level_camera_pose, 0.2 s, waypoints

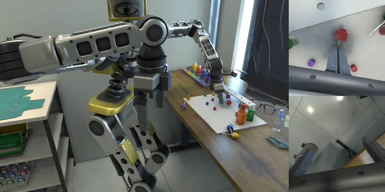R 12 282 471, 0 100 0, 38 0 92, 110. L 394 534 1002, 25 96 -7, -23 0 -97, 1. Base. Camera 569, -2 44 90, 100 3 0
R503570368500600500538500592110 L599634500525596493477500403001 B500500500

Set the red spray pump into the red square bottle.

L595630499524597489458500409000
